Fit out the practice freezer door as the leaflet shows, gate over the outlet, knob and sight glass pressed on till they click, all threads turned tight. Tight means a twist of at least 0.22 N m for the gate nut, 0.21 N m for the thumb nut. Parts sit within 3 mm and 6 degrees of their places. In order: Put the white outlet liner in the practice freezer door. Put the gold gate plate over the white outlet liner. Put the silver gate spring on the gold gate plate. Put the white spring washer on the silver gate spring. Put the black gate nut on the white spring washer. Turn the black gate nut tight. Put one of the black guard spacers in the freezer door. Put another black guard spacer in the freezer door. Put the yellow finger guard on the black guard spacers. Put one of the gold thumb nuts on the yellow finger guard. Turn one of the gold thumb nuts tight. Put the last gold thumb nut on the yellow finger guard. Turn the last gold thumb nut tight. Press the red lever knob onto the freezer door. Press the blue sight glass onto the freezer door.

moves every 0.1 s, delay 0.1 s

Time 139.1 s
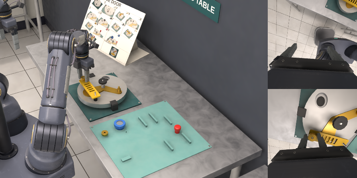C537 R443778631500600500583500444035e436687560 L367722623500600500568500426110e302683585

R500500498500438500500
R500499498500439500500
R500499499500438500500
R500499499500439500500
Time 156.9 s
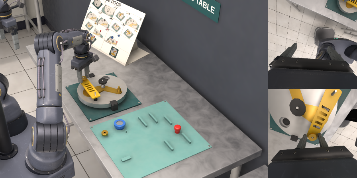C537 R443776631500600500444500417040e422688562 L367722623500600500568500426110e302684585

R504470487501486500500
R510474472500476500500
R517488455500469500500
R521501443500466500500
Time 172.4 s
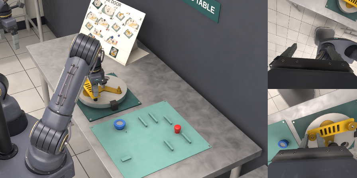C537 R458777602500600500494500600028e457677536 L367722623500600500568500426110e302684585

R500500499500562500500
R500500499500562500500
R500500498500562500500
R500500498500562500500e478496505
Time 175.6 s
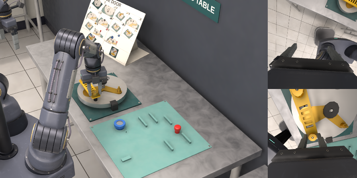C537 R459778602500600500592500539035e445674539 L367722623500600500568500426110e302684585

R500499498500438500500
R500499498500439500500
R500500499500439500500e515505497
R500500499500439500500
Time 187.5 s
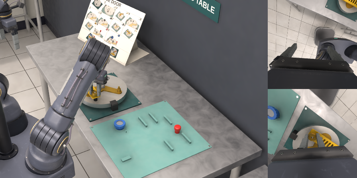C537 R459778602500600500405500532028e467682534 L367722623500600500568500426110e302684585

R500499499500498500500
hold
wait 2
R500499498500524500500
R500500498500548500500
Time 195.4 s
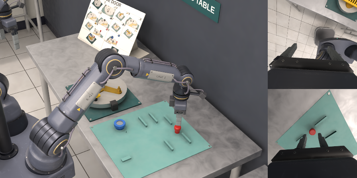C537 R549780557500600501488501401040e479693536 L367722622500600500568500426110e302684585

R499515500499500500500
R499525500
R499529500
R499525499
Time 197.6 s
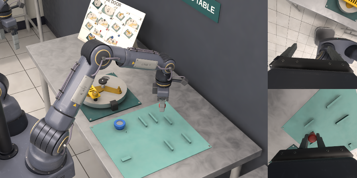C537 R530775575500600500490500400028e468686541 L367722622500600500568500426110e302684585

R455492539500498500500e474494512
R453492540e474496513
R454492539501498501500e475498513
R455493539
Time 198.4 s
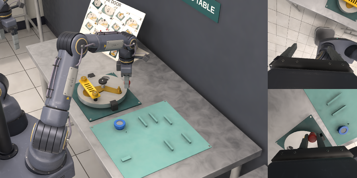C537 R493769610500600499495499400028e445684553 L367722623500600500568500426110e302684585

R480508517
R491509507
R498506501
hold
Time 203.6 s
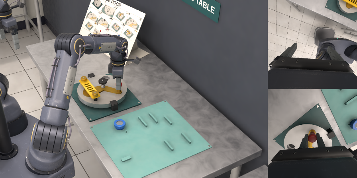C537 R485779616500600500496500400028e442688559 L367722623500600500568500426110e302684585

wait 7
R500499499500500500514
hold
hold
hold
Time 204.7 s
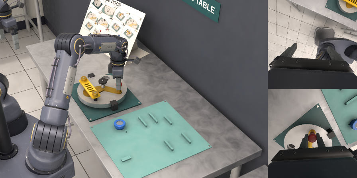C537 R485779616500600500496500400028e442688559 L367722623500600500568500426110e302684585

hold
hold
hold
R500494498
R500485498501500500520
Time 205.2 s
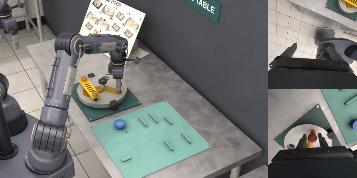C537 R486779617500600500496500400042e442688559 L367722623500600500568500426110e302684585

R500476495501498500500
R500471491500495500500
R501479477500491500500
R502493460500487500500
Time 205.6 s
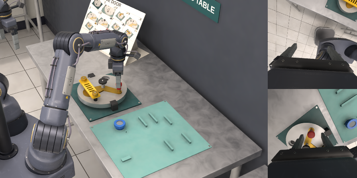C537 R486769614500600500501500400062e442683553 L367722623500600500568500426110e302684585

R502504445500484500500
R502510438500482500500
R502513435500481500500
R503514435499480500500
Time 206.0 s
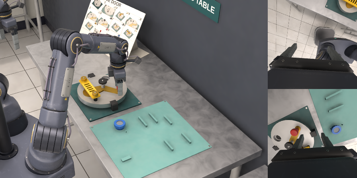C537 R486770595500600501521501402062e443675541 L367722623500600500568500426110e302684585

R502516439499483500500
R502518448500487500500
R501518462500492500500
R500515481
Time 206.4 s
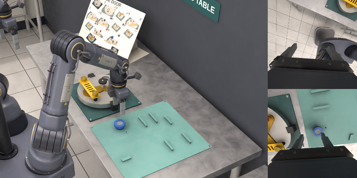C537 R486778568500600501545501411062e447669523 L367722622500600500568500426110e302684585

R500510494
hold
hold
hold
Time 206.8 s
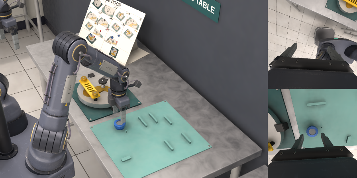C537 R486782566500600500546500411062e448669524 L367722623500600500568500426110e302684585

R500500499
hold
R500503499500503500500
R500508499500507500500
R501516499500511500500
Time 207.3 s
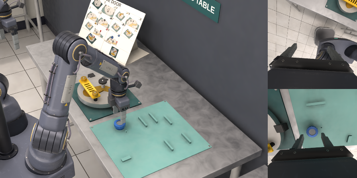C537 R486783566500600500544500410062e448669524 L367722622500600500568500426110e302684585

R501522500500513500500
R501521500500510500500
R500516499500505500477
R499509499
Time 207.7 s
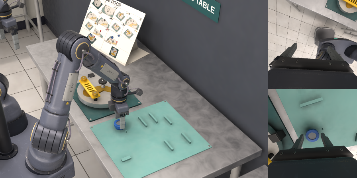C537 R487792566500600500529500404062e450673532 L367722623500600500568500426110e302684585

hold
hold
hold
hold
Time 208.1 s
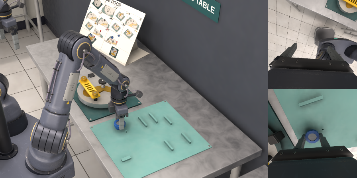C537 R487793566500600500529500404048e450673533 L367722623500600500568500426110e302684585

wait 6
R500491499e494497497
R499480501
R497466507
R496457514
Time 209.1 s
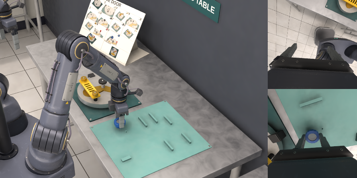C537 R487789566500600500529500404048e448672531 L367722623500600500568500426110e302684585

R493458529
R489466542
R485475555
R484483560
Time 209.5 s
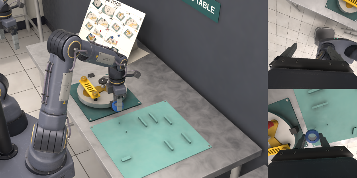C537 R483771581500600500529500404048e441670532 L367722622500600500568500426110e302684585

R483487565
R484488563
R484488565501499500500
R484489563
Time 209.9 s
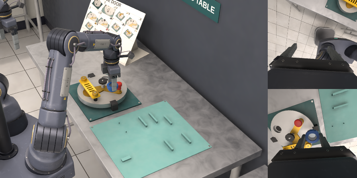C537 R478766604500600499529499404048e439676544 L367722623500600500568500426110e302684585

R484495561
R485501560
R487510551
R490519541
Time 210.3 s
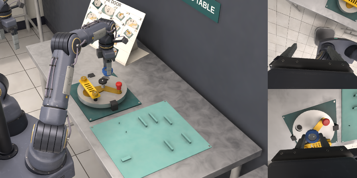C537 R472764631500600499530499405048e439690562 L367722623500600500568500426110e302684585

R493529529
R496534519
R498529510
R499519503
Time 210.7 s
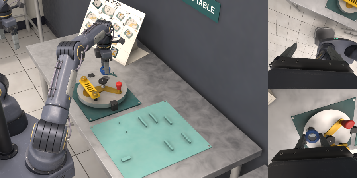C537 R469775645500600499530499405048e440705573 L367722623500600500568500426110e302684585

R500508499
hold
hold
hold
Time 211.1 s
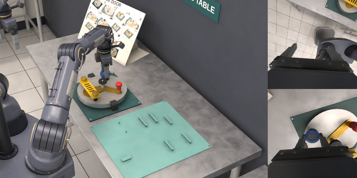C537 R469781646500600500530500405048e440707574 L367722623500600500568500426110e302684585

hold
hold
hold
R500499498
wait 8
R500500499
R501502498
R501504498e497503502
R500504498
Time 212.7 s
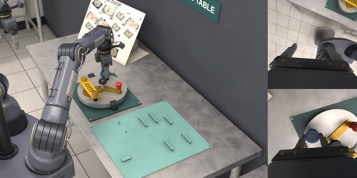C537 R469781646500600500530500405048e440707574 L367722623500600500568500426110e302684585

R499504499
R500503499
R501503499
hold
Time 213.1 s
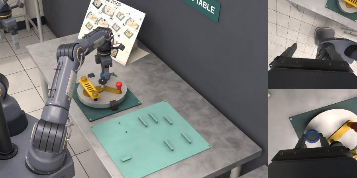C537 R469783646500600500530500405048e440708575 L367722623500600500568500426110e302684585

hold
R500503499
R500505499
R500508499
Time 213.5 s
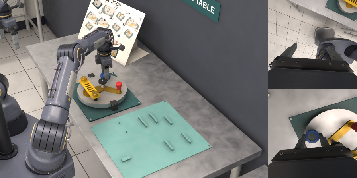C537 R469784646500600500530500405048e440709575 L367722623500600500568500426110e302684585

R500511499
R501512499
R501513499
hold
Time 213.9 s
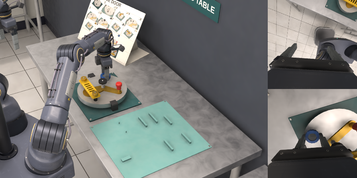C537 R469785646500600500530500405048e440709575 L367722622500600500568500426110e302684585

R501513499
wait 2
R500515499
R500517499
R500519499
R500520499
R500519499
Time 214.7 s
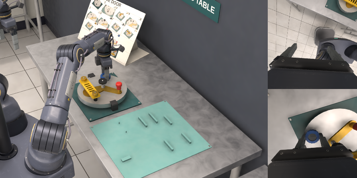C537 R469785646501600501530501405048e440709575 L367722622500600500568500426110e302684585

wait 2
R500511499
R500506498
R500501498
R500497498
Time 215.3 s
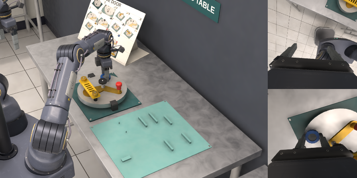C537 R469786646501600501530500405048e439709575 L367722622500600500568500426110e302684585

R500496499
hold
hold
hold
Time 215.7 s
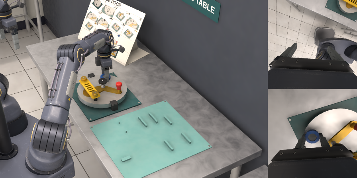C537 R469786646501600500530500405048e440709575 L367722623500600500568500426110e302684585

R500499498
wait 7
R500499498500500500514
hold
hold
hold
hold
R500499499
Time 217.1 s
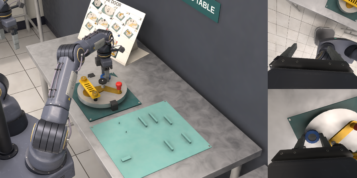C537 R469786646501600500530500405059e440709575 L367722623500600500568500426110e302684585

hold
R500494499
R500486499
R500473499
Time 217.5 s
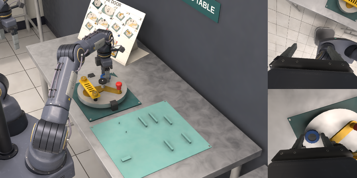C537 R469785646501600500530500405062e440708575 L367722623500600500568500426110e302684585

R499463498
R497458497
R494461495
R490465493
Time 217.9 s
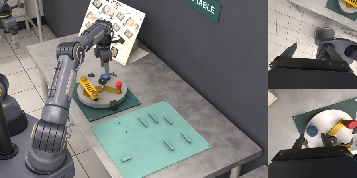C537 R468772646500600500530500405062e440705573 L367722623500600500568500426110e302684585

R484469490
R478474486
R473479483500499501500
R468483481
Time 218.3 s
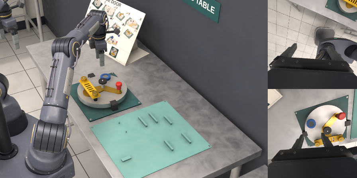C537 R461758641501600500530500405062e434694566 L367722623500600500568500426110e302684585

R463487478500500500500
R467491480
R477494485
R487497491
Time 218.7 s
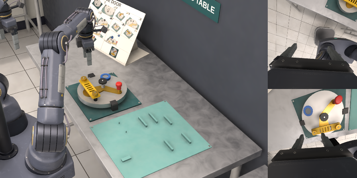C537 R448753635500600500530500405062e427686559 L367722623500600500568500426110e302684585

hold
hold
hold
hold
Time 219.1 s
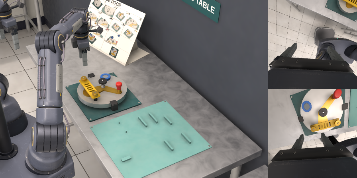C537 R444753633500600500530500405062e425684557 L367722623500600500568500426110e302684585

hold
hold
hold
hold
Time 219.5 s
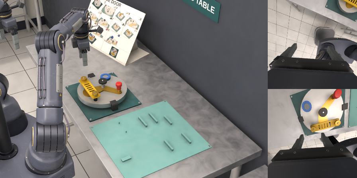C537 R444753633500600500530500405062e425684558 L367722623500600500568500426110e302684585

hold
hold
hold
hold
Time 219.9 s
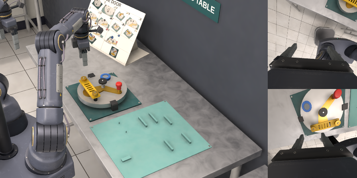C537 R445753633500600500530500405062e425684558 L367722623500600500568500426110e302684585

done
